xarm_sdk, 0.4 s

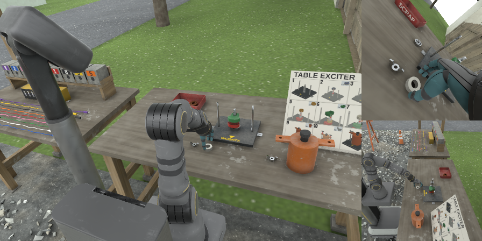R 452 58 852, 0 0 -100, 100 -1 0, 52, tips 13 7 105, 20 72 105, 5 72 105. Base. Camera -334 -270 1532, 73 41 -54, 41 -90 -13
arm.set_servo_cartesian([452.0, 58.4, 852.5, -179.9, -0.2, 89.7])
arm.set_gripper_position(549)
arm.move_thumb(12.9, 7.0, 104.8)
arm.move_index(20.1, 71.6, 105.4)
arm.move_middle(5.4, 71.7, 105.1)
base.move(0.0, 0.0, 0.0)

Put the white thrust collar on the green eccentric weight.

arm.set_servo_cartesian([451.6, 58.6, 833.2, -180.0, -0.3, 89.7])
arm.set_gripper_position(553)
arm.move_thumb(13.0, 6.3, 104.7)
arm.move_index(20.3, 70.9, 105.4)
arm.move_middle(5.4, 71.1, 105.4)
base.move(0.1, 0.0, 0.0)
